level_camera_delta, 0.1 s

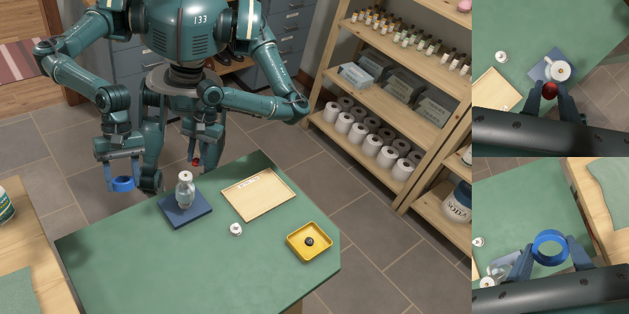R -193 745 597, 10 89 -44, -89 -12 -44, 52. L -25 830 774, -12 93 -35, -94 0 34, 25. Base. Camera 1038, 8 72 69, 99 -11 0

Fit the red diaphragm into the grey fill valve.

R501499500500500500491 L483500497500503501497 B500500500
